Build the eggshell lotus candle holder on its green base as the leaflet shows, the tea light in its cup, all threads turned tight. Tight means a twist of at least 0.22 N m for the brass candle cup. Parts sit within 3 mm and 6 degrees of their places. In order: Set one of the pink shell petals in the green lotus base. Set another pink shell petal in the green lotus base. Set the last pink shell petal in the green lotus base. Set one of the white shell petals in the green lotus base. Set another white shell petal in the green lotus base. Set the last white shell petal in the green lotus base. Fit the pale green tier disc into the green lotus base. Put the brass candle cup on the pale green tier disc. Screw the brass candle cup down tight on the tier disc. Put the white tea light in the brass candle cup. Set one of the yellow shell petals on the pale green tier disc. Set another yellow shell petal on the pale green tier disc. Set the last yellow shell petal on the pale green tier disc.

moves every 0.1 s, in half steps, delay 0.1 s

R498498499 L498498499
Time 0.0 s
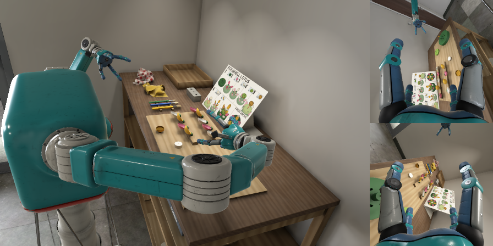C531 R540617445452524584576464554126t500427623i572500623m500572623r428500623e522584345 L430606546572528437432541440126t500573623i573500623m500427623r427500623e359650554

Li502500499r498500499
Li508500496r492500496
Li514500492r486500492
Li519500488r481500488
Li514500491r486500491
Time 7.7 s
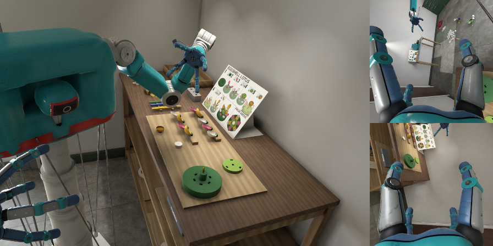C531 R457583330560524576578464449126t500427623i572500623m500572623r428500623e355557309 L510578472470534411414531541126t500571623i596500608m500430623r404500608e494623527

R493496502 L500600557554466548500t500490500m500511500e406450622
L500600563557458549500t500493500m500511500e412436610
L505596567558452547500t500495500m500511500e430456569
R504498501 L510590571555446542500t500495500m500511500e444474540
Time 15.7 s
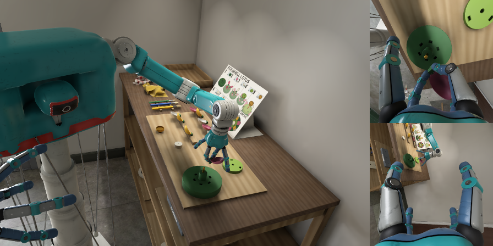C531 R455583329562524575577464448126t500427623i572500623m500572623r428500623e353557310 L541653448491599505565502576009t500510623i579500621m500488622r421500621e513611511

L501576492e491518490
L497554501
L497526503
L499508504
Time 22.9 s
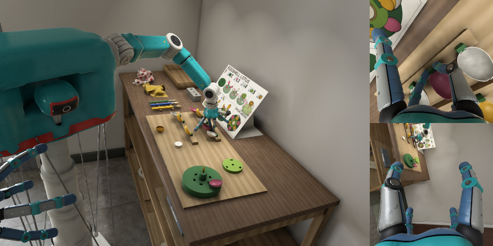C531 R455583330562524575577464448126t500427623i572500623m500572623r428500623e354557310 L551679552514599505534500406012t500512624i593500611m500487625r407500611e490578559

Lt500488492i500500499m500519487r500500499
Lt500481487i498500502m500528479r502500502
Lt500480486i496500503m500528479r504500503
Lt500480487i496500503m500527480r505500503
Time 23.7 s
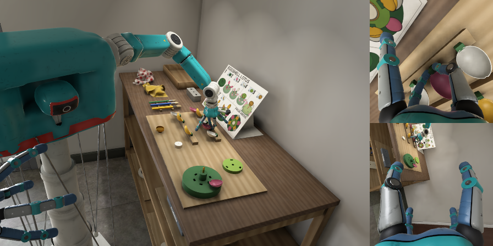C531 R455583330562524575577464448126t500427623i572500623m500572623r428500623e354557310 L551677552514599505534500406009t500511623i585500617m500489623r415500617e490577559

L497448484500504500500i496500502r503500502
L494436462500512500500i495500503
L488448424500534500500
R498498499 L482468391499558502500
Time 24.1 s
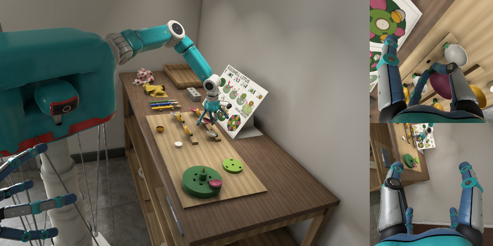C531 R455583330562524575577464448126t500427623i572500623m500572623r428500623e354557310 L550665546514599504527500404009t500511623i581500620m500489623r418500619e491564559

L481478375501576503500i498500501r499500499
L482484373501590503500
L480486379501596503500
L480486384501596503500r502500501
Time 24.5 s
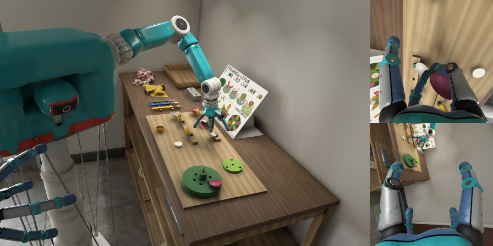C531 R455583330562524575577464448126t500427623i572500623m500572623r428500623e353557310 L546661519513599497467501406009t500511623i578500621m500489623r418500619e497558554

L482486386501598503500
L483488387502598501500
L481488382502596501500i499500500r503500501
L481486375502592501500
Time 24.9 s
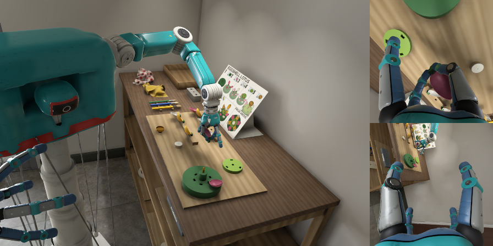C531 R455583330562524575577464448126t500427623i572500623m500572623r428500623e353557310 L542659493507599491411502454009t500511623i578500621m500489623r420500620e501569551

L482488372500584500500
L482498378500570500500i498500501r503500501
L485526402500544500500
L488552435500518500500
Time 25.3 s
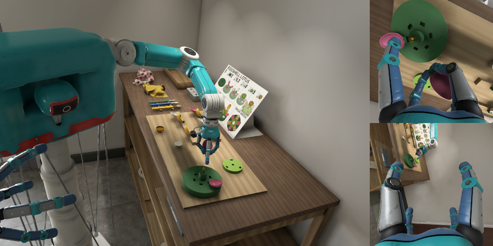C531 R455583330562524575577464448126t500427623i572500623m500572623r428500623e353557310 L538659466501599490401502511009t500511623i576500622m500489623r423500621e510586539

L494556468
L497542490
L498522499
hold
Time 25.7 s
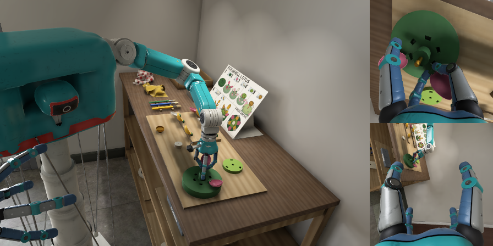C531 R455583330562524575577464448126t500427623i572500623m500572623r428500623e353557310 L537670460500599490401502515009t500511623i575500622m500489623r424500622e511598530

hold
hold
hold
L499500502500502500500
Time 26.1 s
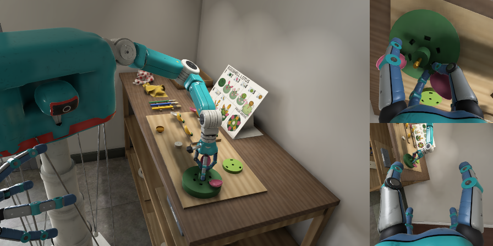C531 R455583330562524575577464448126t500427623i572500623m500572623r428500623e353557310 L537670460500599490401502515009t500511623i575500622m500489623r424500622e511598530

L497504501
L497508501500502500500
L499510502
L499508502
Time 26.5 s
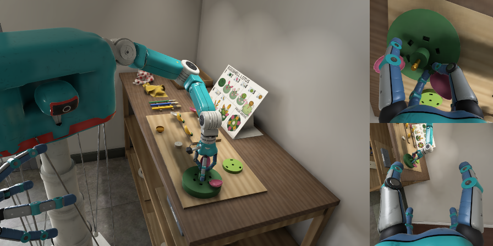C531 R455583330562524575577464448126t500427623i572500623m500572623r428500623e353557310 L536672460500599490401502516009t500511623i575500622m500489623r424500622e511599530

L497508501
L497508501
L499510502
L499510502
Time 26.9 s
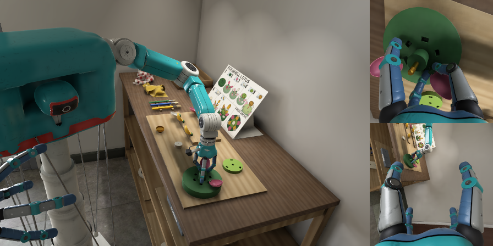C531 R455583330562524575577464448126t500427623i572500623m500572623r428500623e353557310 L536674460500599490401502516009t500511623i575500622m500489623r424500622e510600530

L499508502
L499506502
hold
hold
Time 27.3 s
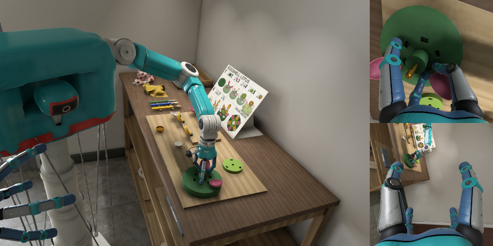C531 R455583330562524575577464448126t500427623i572500623m500572623r428500623e353557310 L536676460500599490401502516009t500511623i575500622m500489623r424500622e510601529

hold
L499504502t500490495m500515492
L499506502t500499500m500501500
Lt500502500m500499500
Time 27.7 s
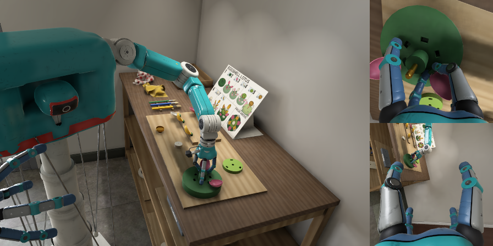C531 R455583330562524575577464448126t500427623i572500623m500572623r428500623e353557310 L536676460500599490401502516009t500511623i575500622m500488623r424500622e510601529

L499504502t500503500m500498500
Lt500504500m500496500
L499498502t500509500i506500497m500491500r494500497
L497478501t500516501i512500494m500484500r489500494e498496506
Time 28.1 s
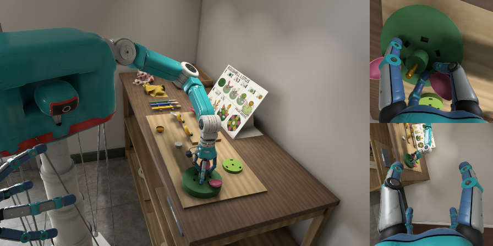C531 R455583330562524575577464448126t500427623i572500623m500572623r428500623e353557310 L536676460500599490401502516014t500513622i575500622m500487622r424500621e510601529

L497454508500498500500t500517501i516500490m500486500r488500493
L497436539500482500500t500507500i513500491m500493500r487500492
L498432573502462501500t500499500i508500494r489500493
L496454598502434501500t500497500i506500495
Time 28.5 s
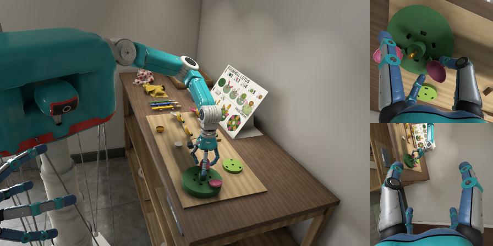C531 R455583329561524575577464448126t500427623i572500623m500572623r428500623e353557310 L536666466501600490400502506043t500529623i589500615m500473623r409500613e510595534

L496480611504412501500r497500497
L498492607503402503500r498500498
L500494595503400503500i503500497r497500497
L498496588503400503500r498500498e473452531
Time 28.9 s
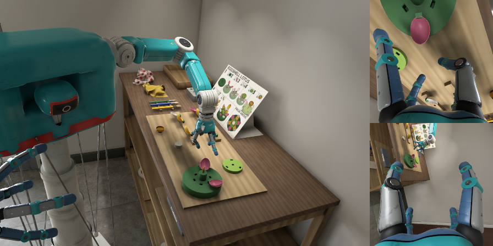C531 R455583330561524575577464448126t500427623i572500623m500572623r428500623e354557310 L536661489504600495418501443040t500527623i592500612m500473623r407500611e503579548

L497496583503400503500i503500497r498500498e474458527
L498496582503400505500i504500496
L498496580501398504500r498500498
L498496575501398504500
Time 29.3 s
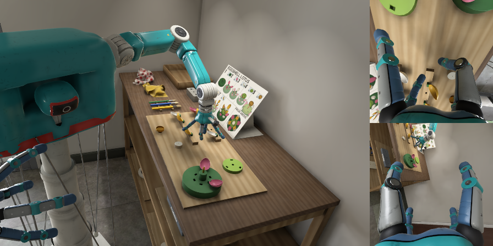C531 R455583330561524575577464448126t500427623i572500623m500572623r428500623e354557310 L536661507503600500481501402040t500527623i592500612m500473623r408500612e497568554

L498496575500400506500r498500498
L498496575498400506500r496500496
L498498573497400503500
L498498573497398503500
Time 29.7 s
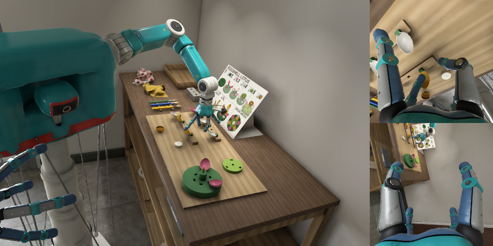C531 R455583330561524575577464448126t500427623i572500623m500572623r428500623e353557310 L535661523499600500555500417040t500527623i592500612m500473623r409500613e491563558

L497496573497398503500e444534536
L496496575497400501500e432556538
L496496575496402501500e437554529
L496496575496400501500e440550522
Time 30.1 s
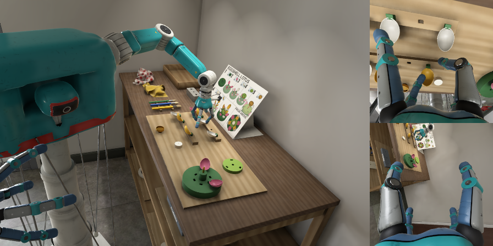C531 R455583330561524575577464448126t500427623i572500623m500572623r428500623e354558310 L535660539499600495598500479040t500527623i592500612m500473623r408500612e479570566

L498496575496400499500e444552515
L497498577496400499500e448546510
L496498579496400499500
L496498581497400497500
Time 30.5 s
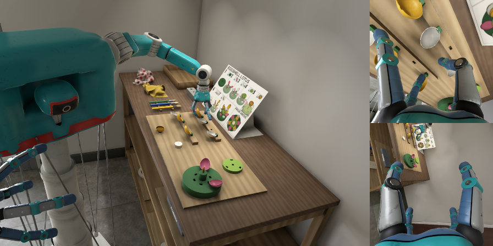C531 R455583330562524575577464448126t500427623i572500623m500572623r428500623e353557310 L535660556504600493584501554040t500527623i592500612m500473623r408500612e466581570

L496496585497400495500e463530502
L497496590497400495500e471536499
L495498595499400496500e482520498
L497502609502400494500e497512497
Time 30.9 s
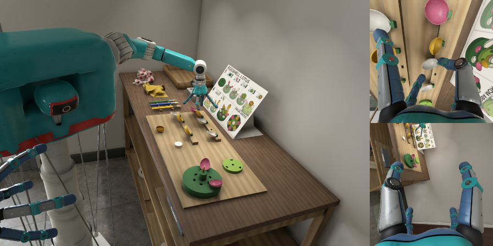C531 R455583330562524575577464448126t500427623i572500623m500572623r428500623e353557310 L534659576511599496523501597040t500526623i592500612m500473623r408500612e459587570

L498512613501408496500e515516492
L498540588501440498500e526528486
L497566558501474498500e532542479
L499564529e528536480
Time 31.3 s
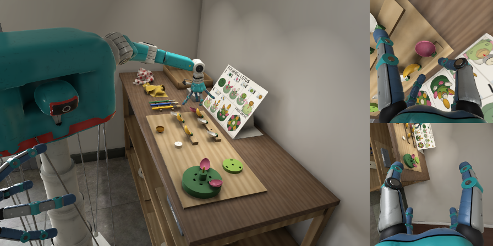C531 R455583330562524575577464448126t500427623i572500623m500572623r428500623e353557310 L534666597514599504467501595040t500526623i592500612m500473623r408500612e462591569

L499546508
L500524500
L500506500502500501500
hold
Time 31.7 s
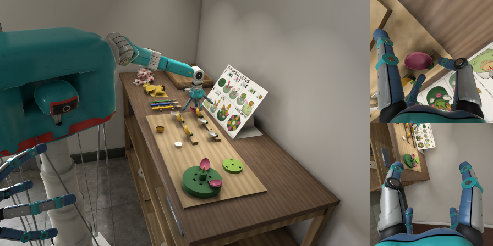C531 R455583330562524575577464448126t500427623i572500623m500572623r428500623e353557310 L534675599514599504466501594040t500526623i592500612m500473623r408500612e466597565

hold
hold
L503506499t500496500m500504500
L504514499501498498500
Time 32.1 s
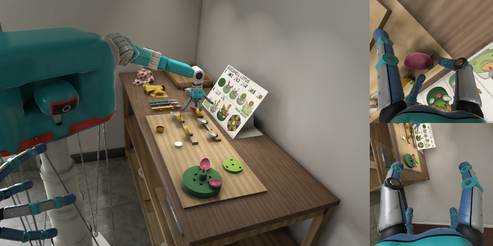C531 R455583330562524575577464448126t500427623i572500623m500572623r428500623e353557310 L534675599514599505466500594040t500526623i592500612m500473623r408500612e466597565

L504514499t500496500
L503512499t500496500m500504500
L501508498t500496500m500504500
Lt500496500
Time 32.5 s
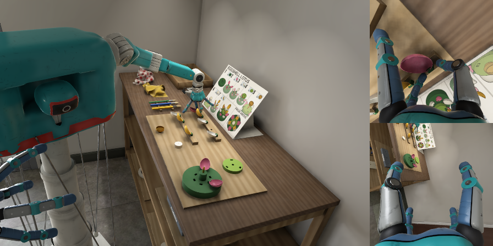C531 R455583330562524575577464448126t500427623i572500623m500572623r428500623e353557310 L535678599514599505465500594030t500521623i592500612m500478623r408500612e468599564

L500500500t500496500m500504500
Lt500496500m500504500
Lt500496500m500504500
Lt500496500m500504500
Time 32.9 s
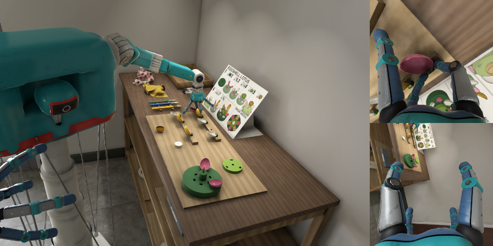C531 R455583330562524575577464448126t500427623i572500623m500572623r428500623e353557310 L535679599514599505465500594020t500516623i592500612m500482623r408500612e468599564

Lt500496500m500504500
Lt500496500m500504500
Lt500495500m500504500
Lt500499500m500501500
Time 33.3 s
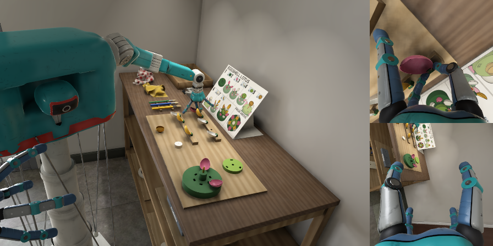C531 R455583330562524575577464448126t500427623i572500623m500572623r428500623e353557310 L535679599514599505465500594013t500512623i592500612m500486623r408500612e468599564

Lt500492495i503500498m500511494r497500497
L500492500t500485490i501500500m500522486r499500500
L500484500t500481487i497500502m500527481r502500502
L500472500i494500505r504500503
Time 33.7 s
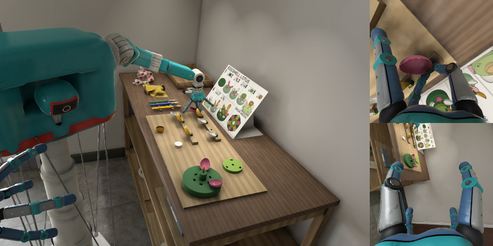C531 R455583330562524575577464448126t500427623i572500623m500572623r428500623e353557310 L535678599514599505466500594010t500510622i593500611m500487622r408500612e468599564

L500462500i494500504r505500504
L499442497i497500502r505500504
L499422491i498500501r504500503
L497408465i496500503
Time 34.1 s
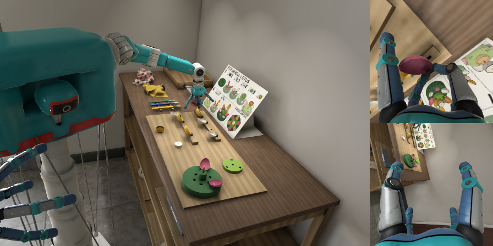C531 R455583330562524575577464448126t500427623i572500623m500572623r428500623e353557310 L535668598514599506465500594009t500510622i586500617m500487622r413500616e465594567

L497412434e455458521
L495448403497500501500e458512505
L494486382t500483489i501500499m500527481e472540495
L497504372499500502500
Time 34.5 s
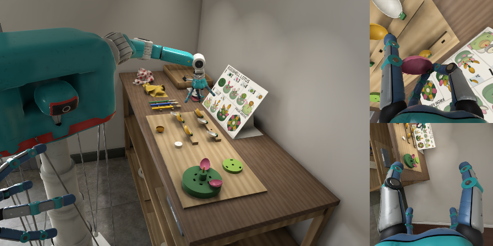C531 R455583330562524575577464448126t500427623i572500623m500572623r428500623e353557310 L534654581514599505465500594009t500510622i583500619m500487622r415500618e456587571

L495508372
L494508369
L494508369497500503500
L493508371
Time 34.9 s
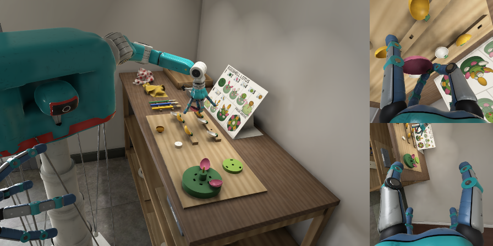C531 R455583330562524575577464448126t500427623i572500623m500572623r428500623e353557310 L533656552513599505465499594009t500510622i581500620m500487622r415500618e456592570

L495508372497500503500
L495508372497500503500
L493508371
L493508371499500504500
